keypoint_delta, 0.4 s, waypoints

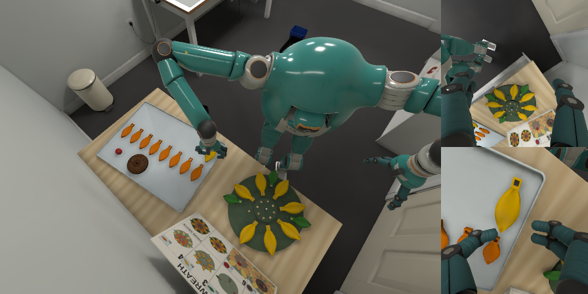R -82 881 377, 0 100 0, 99 0 -15, 50, tips 0 -34 131, 12 33 132, -12 33 132. L 476 652 173, 1 100 0, 13 0 -99, 126, tips 0 75 145, 12 -74 147, -12 -74 147. Base. Camera 1711, -4 90 43, 100 5 0

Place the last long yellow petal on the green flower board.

R488509523513500524487501478t500499500i500500500m500499500 B500500500
